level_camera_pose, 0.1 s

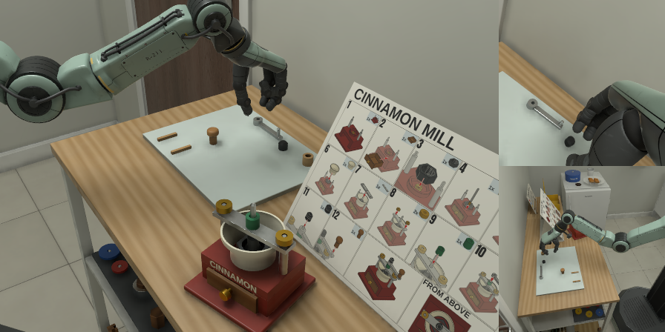R 15 532 1045, 0 100 0, 81 0 59, 31, tips 19 31 148, 31 81 150, 8 81 149, -13 49 80. Base. Camera 668, 0 55 83, 100 0 0
R504633511500600500581500559031t500500500i500500500m500500500r500500500 B500500500

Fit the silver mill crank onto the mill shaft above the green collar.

R504635524500600500582500558031t500499500
